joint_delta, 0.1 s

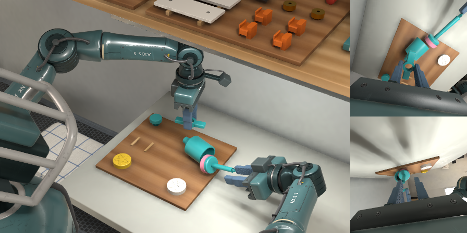R joints 99 28 -114 61 -9 70 85, 556 -56 74, -19 86 -48, -97 -23 -1, 31. L joints 119 17 -121 64 -56 85 -18, 567 133 115, 0 0 -100, -83 -56 0, 29. Torso joints 292. Base. Camera -102 -718 1007, 46 63 -63, 80 -60 -1

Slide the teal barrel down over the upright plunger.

R500499500499500500500500 L517456525489517523535471
